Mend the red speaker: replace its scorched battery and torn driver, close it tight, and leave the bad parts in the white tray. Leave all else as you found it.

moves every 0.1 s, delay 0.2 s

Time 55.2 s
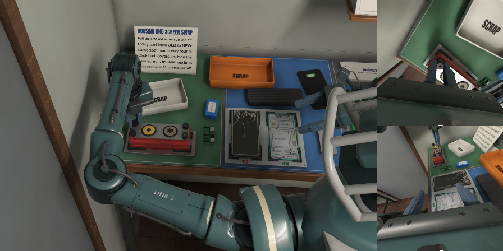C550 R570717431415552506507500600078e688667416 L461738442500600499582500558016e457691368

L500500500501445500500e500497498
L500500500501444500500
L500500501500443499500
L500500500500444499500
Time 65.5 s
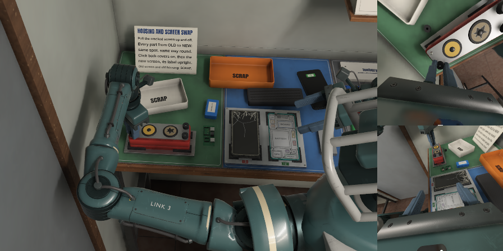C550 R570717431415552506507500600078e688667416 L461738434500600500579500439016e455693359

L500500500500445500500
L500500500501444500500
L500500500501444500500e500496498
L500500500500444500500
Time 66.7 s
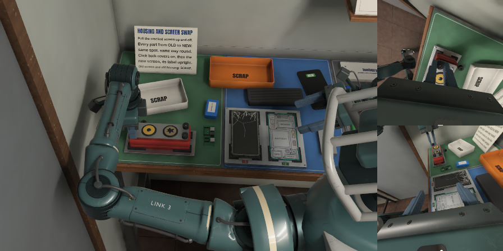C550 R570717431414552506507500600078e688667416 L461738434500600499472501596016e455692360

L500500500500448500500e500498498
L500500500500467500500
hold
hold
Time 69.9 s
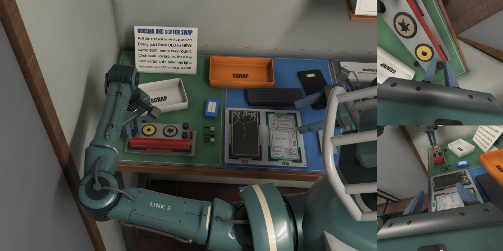C550 R570717431415552506507500600078e688666417 L461738434500600500415500447021e454694359

L500500500500508500490
L500500500500479500500
L500500500500456500500e501496500
Re501503500 L500500500500445499500
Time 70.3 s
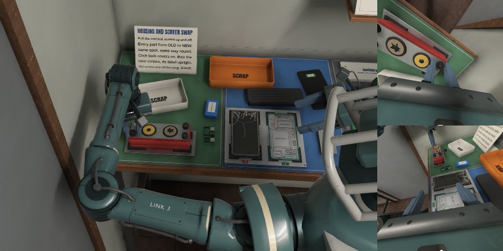C550 R570717431415552506507500600078e688666417 L461738434500600500408500461017e454694359

L500500500500444499500
L500500500500445500500
L500500500500445500490
L500500500500444500500
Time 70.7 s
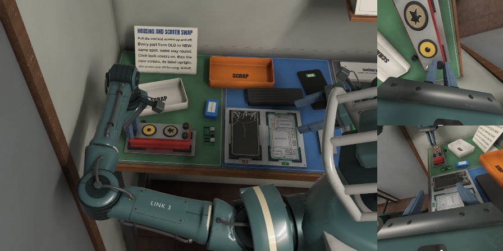C550 R570717431415552506507500600078e688667417 L461738434500600500467500406017e455692359

L500500500500444500500
L500500500501444500500
L500500500501444499500
L500500500501444499500
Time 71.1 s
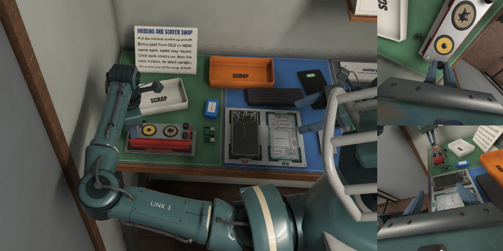C550 R570717431415552506507500600078e688667417 L461738434500600500548500412016e455693360

L500500501500445500500e500498499
L500500501500444500500
L500500500501444500500
L500500500501444500500
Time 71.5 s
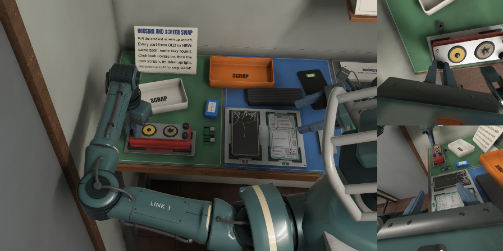C550 R570717431415552506507500600078e688666417 L461738434500600499597500476016e455693360

L500500500501444500500e500499498
L500500500500444500500
L500500500500444500500
L500500500501445500500e500498499
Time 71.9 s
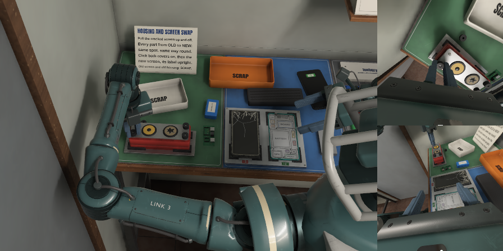C550 R570717431415552506507500600078e688667417 L461738434500600499583500556016e455693360

L500500500501444500500
L500500500501444500500
L500500500501444500500
L499500500501444500500e500498499
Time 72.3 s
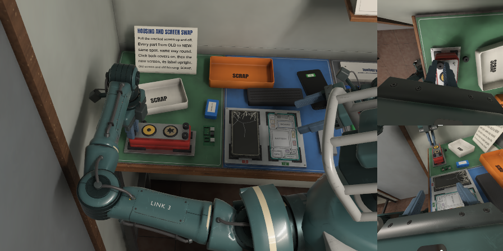C550 R570717431415552506507500600078e688667417 L461738434500600500514500599016e455693360

L499500500500444500500
L500500501500444500500
L500500501501447500500
L500500500501467500500
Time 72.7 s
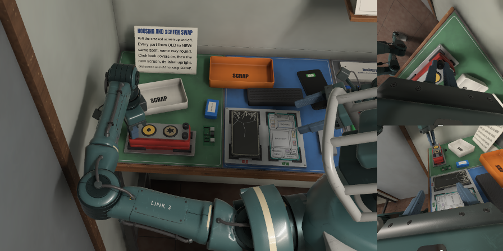C550 R570717431415552506507500600078e688667416 L461738434500600499436501577016e455692360

hold
hold
hold
L500500500500523501510
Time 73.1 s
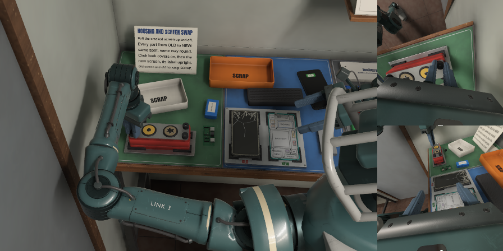C550 R570717431415552506507500600078e688667416 L461738434501600500416501555016e455693359

L500500500500546501505e500498499
L500500500500555501500
L500500500500556500500
L500500500500556500500
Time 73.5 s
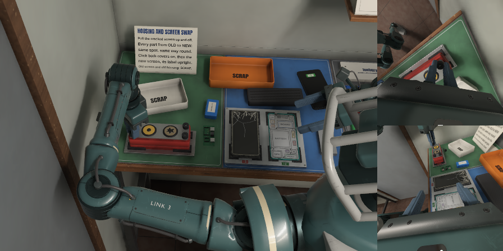C550 R570717431415552506507500600078e688667417 L461738434500600500457500590016e455692359

L500500500501556500500e500499499
L500500500500556500500
L500500500500556501500
L500500500500556501500
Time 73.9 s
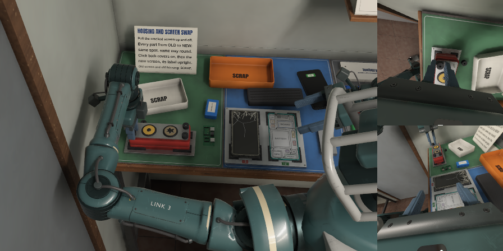C550 R570717431415552506507500600078e688667416 L461738434500600500538500593021e455693359

L499500500500555500500
L500500500500556500500e500498500
L500500500500556500500
L500500500500556501500
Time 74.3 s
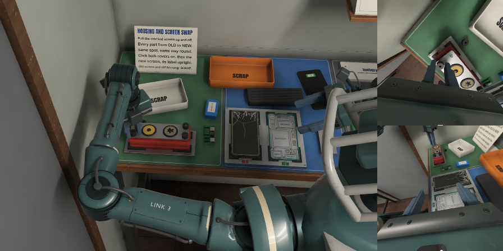C550 R570717431415552506507500600078e688667416 L461738434500600500594500534021e455693359

L500501500499556501500
L500500500499555500500
L500500500500555500500e500499499
L500500500500556500500
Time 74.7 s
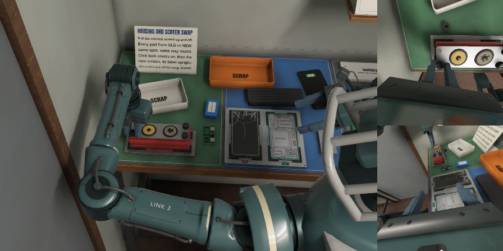C550 R570717431415552506507500600078e688667417 L461738434500600500588500453021e455694360

L500500500500556500500
L500500500500556501500
L500500500500556501500e500499498
L500500500500556500500
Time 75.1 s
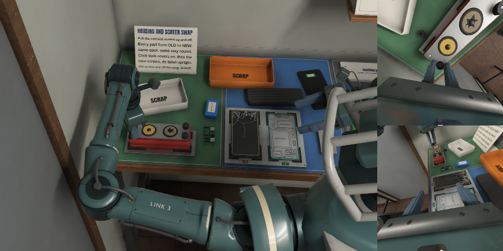C550 R570717431415552506507500600078e688667417 L461738434500600500524500403021e455694360

L500500500500556500500
L500500500500555500500
L500500500500556501500e500499499
L500500500500556501500
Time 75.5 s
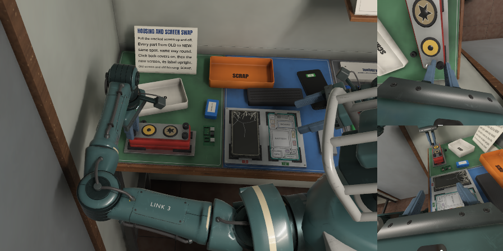C550 R570717431415552506507500600078e688667417 L461738434500600500444500417021e455694359

L500500500500551500500
L500500500500532500500
L500500500500508500490
L500500500500479500500
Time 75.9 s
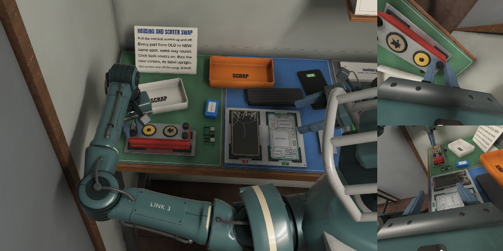C550 R570717431415552506507500600078e688667417 L461738434500600500404500472021e455694359

L500500500500456500500e500498499
L500500500500446500500
L500500500500445499500
L500500500500444499490
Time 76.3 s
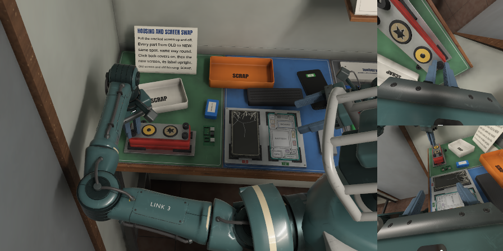C550 R570717431415552506507500600078e688667417 L461738434500600500431500427017e455693359

L500500500500444500500e500498499
L500500500500445500500
L500500500501444500500
L500500500501444500500
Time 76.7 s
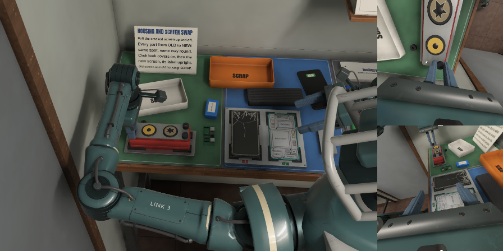C550 R570717431415552506507500600078e688666417 L461738434500600500508500400017e455693360

L500500500501445499500e500498498
L500500501500445499500
L500500501500444500500
L500500500501443500500
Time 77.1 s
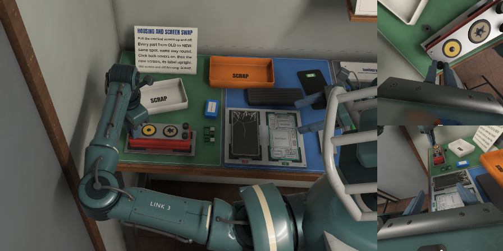C550 R570717431415552506507500600078e688667417 L461738434500600500579500438017e455693360

L500500500501444500500e500498498
L500500500501444500500
L500500500500445500500
L500500500500445500500
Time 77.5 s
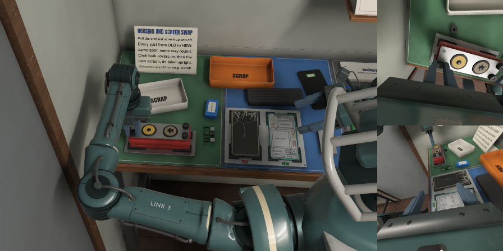C550 R570717431415552506507500600078e688667417 L461738434500600500598500518017e455693359

L500500500501444500500
L500500500501444500500e500497498
L500500500500444500500
L500500500500444500500
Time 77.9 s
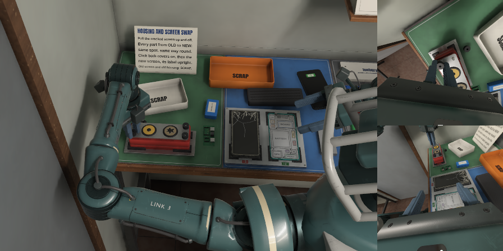C550 R570717431415552506507500600078e688667417 L461738434500600500553500585017e455693359

L500500500501444500500
L500500500501444500500
L500500500500444500500e500498499
L500500500500444500500
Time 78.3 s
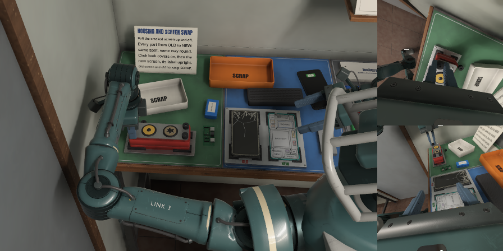C550 R570717431415552506507500600078e688667416 L461738434500600500473500596017e455693359

L500500500501448500500
L500500500501467500500
hold
hold
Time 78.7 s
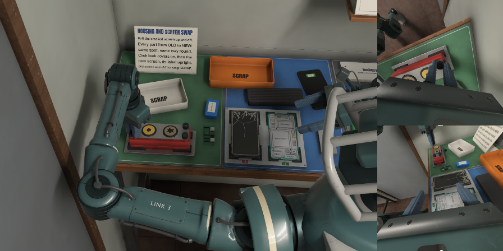C550 R570717431415552506507500600078e688667417 L461738434501600500417500556017e455693359

hold
L500500500500523501510
L500500500500546501505e500499499
L500500500500555500500
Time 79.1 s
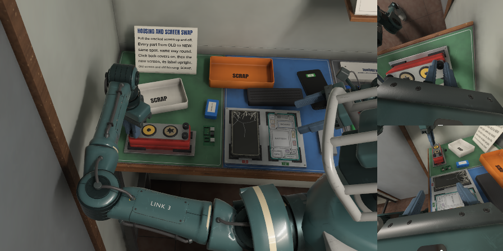C550 R570717431415552506507500600078e688667417 L461738434500600500425500566022e455693359

L500500500500556500500
L500500500500556500500
L500500500500556501500e500499499
L499500500500555501500
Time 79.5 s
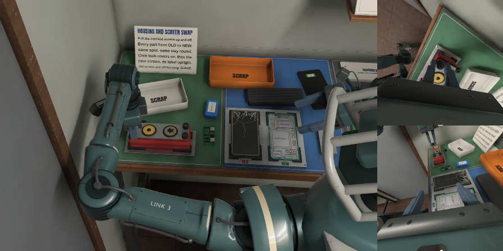C550 R570717431415552506507500600078e688667417 L461738434500600500498500600022e455693359

L500500500500555500500
L500500500499556500500
L500500500500556500500e500499500
L500500501500556500500
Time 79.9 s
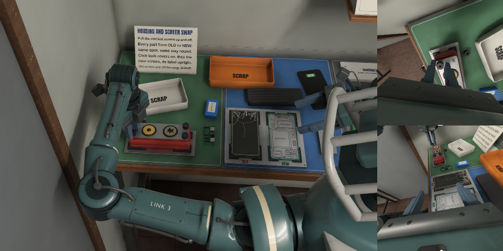C550 R570717431415552506507500600078e688667417 L461738434500600500572500569022e455693359

L500500500500555501500
L500500500500556501500
L500500500500556500500e500499499
L500500500499556500500
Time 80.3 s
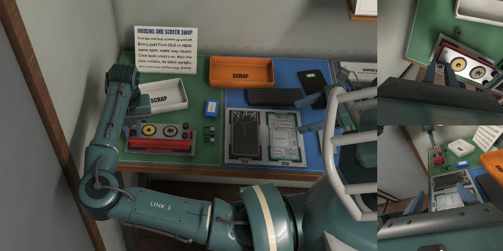C550 R570717431415552506507500600078e688667417 L461738434500600500600500493022e454693359

L500500500500556501500
L500500500500556501500
L500500500500555500500
L500500500500556500500e500499499
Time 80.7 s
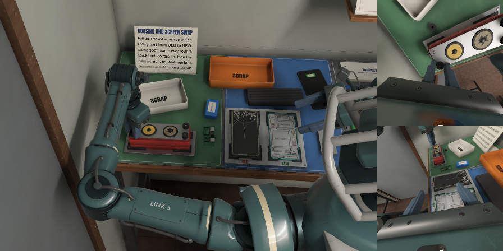C550 R570717431415552506507500600078e688667417 L461738434500600500561500421022e455693359

L500500500500556501500
L500500500500556501500
L500500500499556500500
L500500500500556500500e500499499
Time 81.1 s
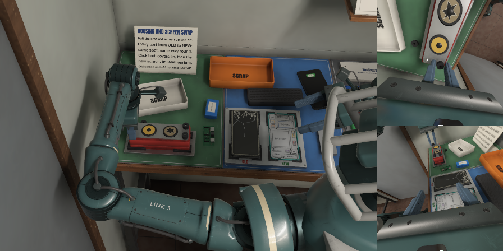C550 R570717431415552506507500600078e688667417 L461738434500600500483500401022e455694359

L500500500500556500500
L500500500500555501500
L500500500500552501500
L500500500500533500500
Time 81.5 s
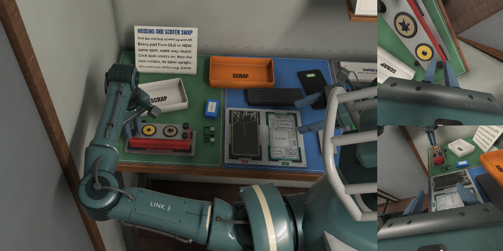C550 R570717431415552506507500600078e688667417 L461738434500600500415500447022e455694360

L500500500500508500489
L500500500500478500500e500497498
L500500500500456500500
L500500500500446500500
